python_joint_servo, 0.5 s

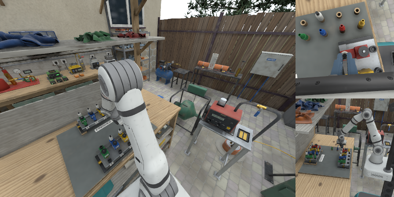R joints -3 20 123 -38 45 120, 487 -77 139, 0 -44 -90, -100 -3 1, 10. Torso joints 540. Base. Camera -6 98 728, 65 -49 -58, -60 -80 0
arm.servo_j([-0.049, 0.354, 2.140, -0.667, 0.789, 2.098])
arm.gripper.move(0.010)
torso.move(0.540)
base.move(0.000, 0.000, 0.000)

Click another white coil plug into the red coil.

arm.servo_j([-0.050, 0.354, 2.141, -0.666, 0.789, 2.099])
arm.gripper.move(0.025)
